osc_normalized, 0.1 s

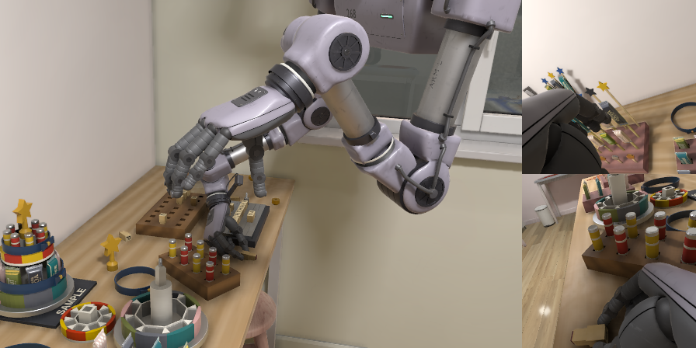R 235 -230 12, -53 47 -70, 78 60 -19, 6, tips 15 31 124, 22 61 126, 5 44 74, -11 40 66, -27 37 59. L 439 260 394, 17 0 -99, -99 0 -17, 96, tips 15 12 123, 26 -105 124, 5 -106 125, -16 -106 122, -40 -102 103. Base. Camera 604 833 620, -34 -88 -33, -94 35 5

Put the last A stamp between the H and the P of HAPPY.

[0.001, 0.000, 0.025, 0.000, 0.000, 0.000, 0.95, 0.000, 0.000, 0.000, 0.000, 0.000, 0.000, 0.000, 0.000, 0.000, 0.000, 0.000, 0.000, 0.000, 0.000, 0.000, 0.000, 0.000, 0.000, 0.000, 0.000, 0.000, -1.00, 0.000, 0.000, 0.000, 0.000, 0.000, 0.000, 0.000, 0.000, 0.000, 0.000, 0.000, 0.000, 0.000, 0.000, 0.000, 0.000, 0.000, 0.000]
